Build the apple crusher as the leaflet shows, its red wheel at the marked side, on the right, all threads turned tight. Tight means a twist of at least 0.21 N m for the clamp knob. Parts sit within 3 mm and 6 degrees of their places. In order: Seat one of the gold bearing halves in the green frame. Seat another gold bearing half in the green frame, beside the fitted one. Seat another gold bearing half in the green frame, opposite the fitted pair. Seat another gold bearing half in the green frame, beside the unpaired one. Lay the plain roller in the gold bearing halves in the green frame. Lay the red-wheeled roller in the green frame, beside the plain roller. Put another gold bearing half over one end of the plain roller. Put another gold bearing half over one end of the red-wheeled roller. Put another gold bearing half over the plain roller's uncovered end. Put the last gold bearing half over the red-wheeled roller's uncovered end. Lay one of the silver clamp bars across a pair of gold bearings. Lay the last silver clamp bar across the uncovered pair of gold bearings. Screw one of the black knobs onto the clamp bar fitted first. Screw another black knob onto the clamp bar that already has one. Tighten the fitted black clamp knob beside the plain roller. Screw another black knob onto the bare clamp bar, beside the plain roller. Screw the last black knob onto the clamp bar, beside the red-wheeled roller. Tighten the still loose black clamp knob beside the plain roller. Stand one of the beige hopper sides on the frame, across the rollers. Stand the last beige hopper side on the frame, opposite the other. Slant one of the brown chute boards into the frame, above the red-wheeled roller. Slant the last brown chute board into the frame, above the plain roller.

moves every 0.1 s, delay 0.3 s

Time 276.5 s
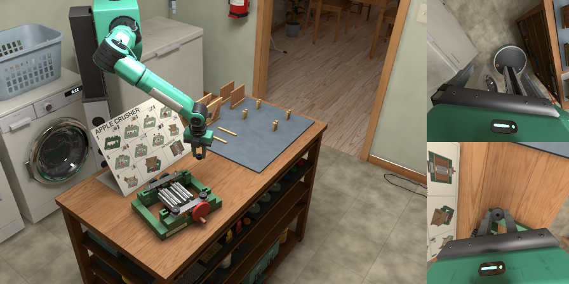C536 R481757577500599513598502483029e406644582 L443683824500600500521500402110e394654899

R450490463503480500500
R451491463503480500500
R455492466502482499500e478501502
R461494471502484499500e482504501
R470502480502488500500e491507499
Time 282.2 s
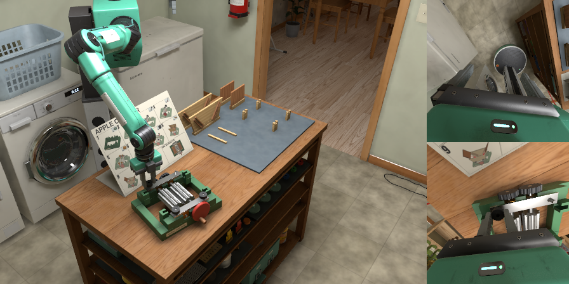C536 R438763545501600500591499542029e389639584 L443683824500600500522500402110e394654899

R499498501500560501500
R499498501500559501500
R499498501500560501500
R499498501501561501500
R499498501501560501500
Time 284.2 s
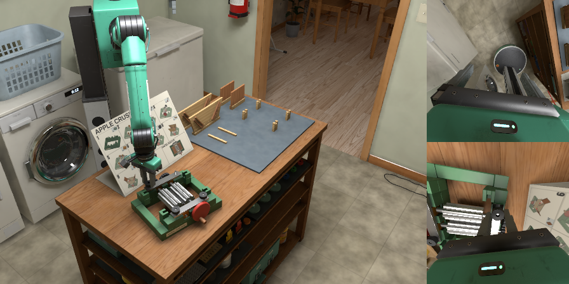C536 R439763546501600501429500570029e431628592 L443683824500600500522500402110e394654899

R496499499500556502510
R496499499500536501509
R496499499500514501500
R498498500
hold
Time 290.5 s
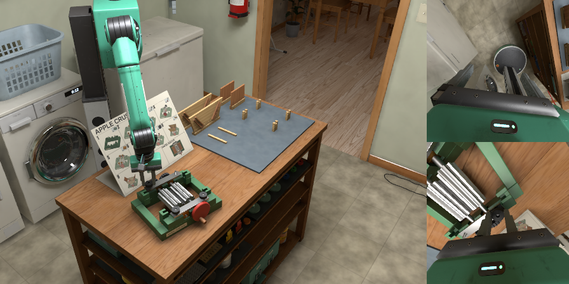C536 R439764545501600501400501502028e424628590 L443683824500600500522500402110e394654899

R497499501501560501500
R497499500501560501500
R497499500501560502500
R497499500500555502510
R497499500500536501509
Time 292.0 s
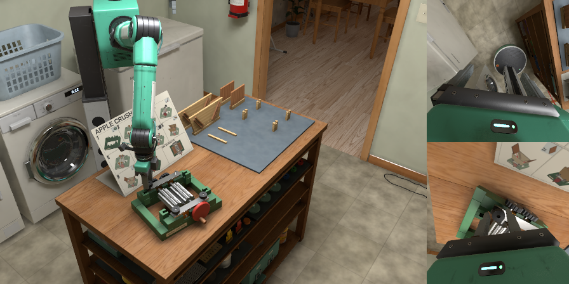C536 R438764545500600500518499598037e440630595 L443683824500600500521500402110e394654899

R499499501500440499500
R499499501500440499500
R499499501500440499500
R499499501500441499500
R499499501500440500500
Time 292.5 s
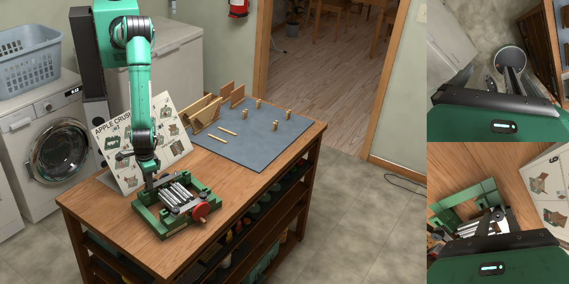C536 R438764545500600501435500576037e430628591 L443683824500600500521500402110e394654899

R499499500500440500500
R499498500500440499500
R499498501500440498500
R499498501500441499500
R499499501500440499500
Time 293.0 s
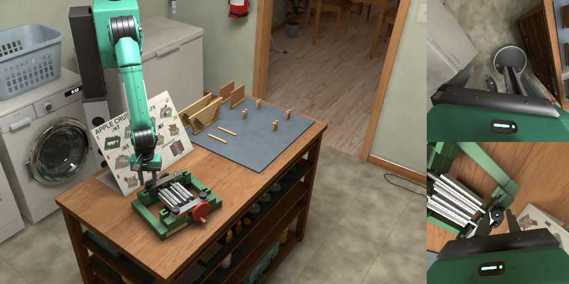C536 R438764545500600501402500478037e420629589 L443683824500600500521500402110e394654899

R499499501500441499500
R500499501500441499500
R499499501500440499500
R499499501500440499500
R499499500500440499500
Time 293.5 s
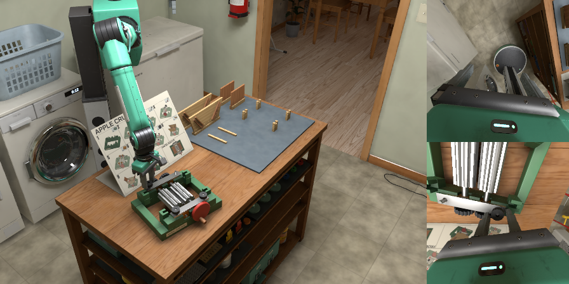C536 R438764545500600501473501404037e409631587 L443683824500600500521500402110e394654899

R499499501500440499500
R499499501500440499500
R499498501500441499500
R499498500500441499500
R499499500499440499500e479512498
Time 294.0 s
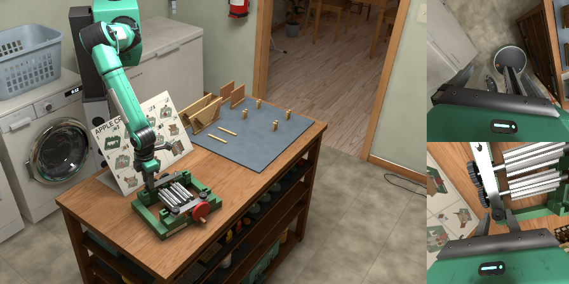C536 R438764545500600501573500432037e398635585 L443683824500600500521500402110e394654899

R499499501500440499500
R499499501500439499500
R499499500500444499480
R499499501500465500500
R499499501499487500500
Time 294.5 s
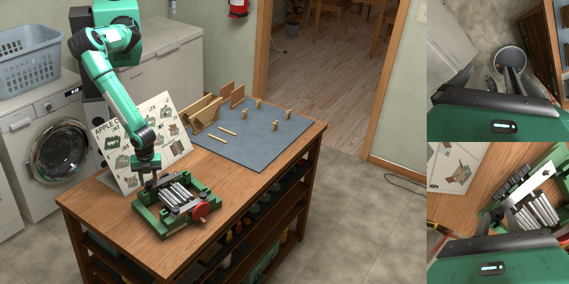C536 R438764545501600501594499533037e388641584 L443683824500600500521500402110e394654899

hold
R499499501500504500500
R499499501500524500500
R499499501500546500500
R499499501500558501500
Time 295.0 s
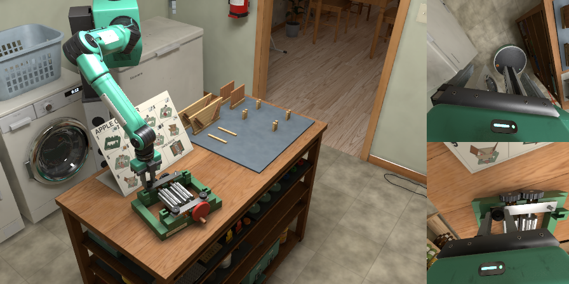C536 R438764545500600500573499569029e386642584 L443683824500600500521500402110e394654899

R499499501500560501500
R499499501500560501500
R499499501500560501500e516492501
R498499501500560501500
R498499501500560501500
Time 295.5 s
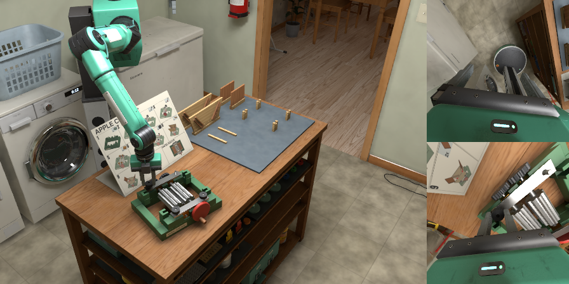C536 R438764545501600500599499488029e394637585 L443683824500600500521500402110e394654899

R498499501501560501500
R498499501501560501500
R498499501500560501500
R498499501500559501500
R498499501501560501500
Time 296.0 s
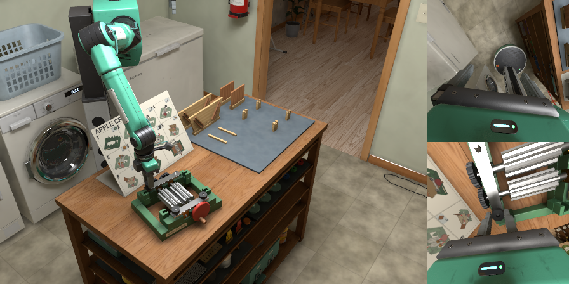C536 R438764545501600501536500407029e403632586 L443683824500600500521500402110e394654899

R498499501501560501500
R498499501501560501500
R498499501500560501500
R497499501500560501500
R497499501500560501500
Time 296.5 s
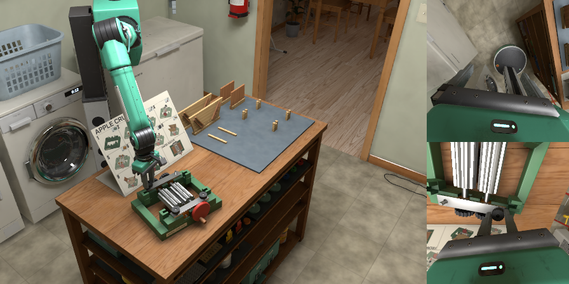C536 R438764545501600501434501425029e414629588 L443683824500600500522500402110e394654899

R497499501500559501500
R497499501501560501500
R497499500501560501500
R497499500501560502500
R497499500500560502500
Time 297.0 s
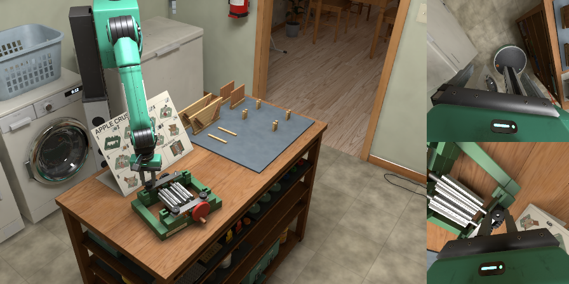C536 R439764545501600500403501523029e425628590 L443683824500600500521500402110e394654899

R497499501500559502500
R497499500500559501500
R497499500500555501510
R497499500500536501509
hold
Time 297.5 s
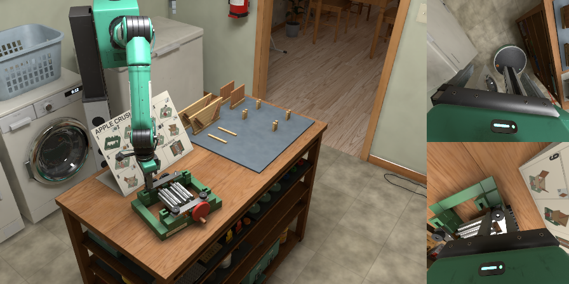C536 R439764545501600500475500597029e437629593 L443683824500600500522500402110e394654899

R500498501500502500500
R499498501
hold
hold
hold
